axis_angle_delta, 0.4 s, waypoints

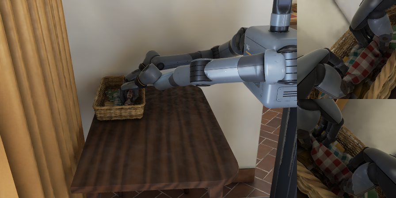R 612 -417 42, 15 1 -99, 98 15 14, 5, tips 17 34 124, 24 58 125, 6 53 123, -13 54 121. L 624 -307 45, 17 -11 -98, -89 41 -20, 7, tips 18 -34 123, 25 -61 126, 6 -54 123, -13 -51 121. Base. Camera 538 1063 648, -1 -92 -40, -100 3 -4

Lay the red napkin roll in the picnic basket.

right position: -0.5 -0.1 -0.7; rotation: 0.07 0.64 0.76 0.7; gripper: 0.0; thumb: 0.2 1.6 -0.5; index: -0.1 -0.9 -0.3; middle: 0.0 0.1 0.0; ring: 0.0 -0.2 -0.1
left position: -0.6 -0.3 -0.6; rotation: -0.10 0.79 -0.61 1.0; gripper: 0.1; thumb: 0.0 -1.1 -0.3; index: -0.1 1.1 -0.4; middle: 0.0 0.0 0.0; ring: 0.0 0.0 0.0
base: 0.0 0.0 0.0
